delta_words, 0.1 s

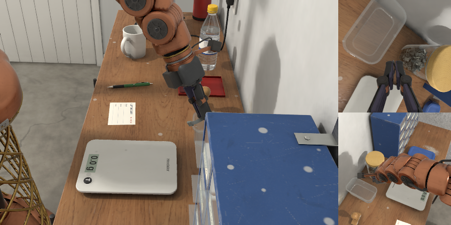R 96 499 682, 44 88 -17, 49 -40 -77, 3. Camera 628, 2 59 80, 100 -3 0

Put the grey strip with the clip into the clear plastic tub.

R right 29 up 7 away 24 tipaway 1 ccw 4 tipright 2 close 3
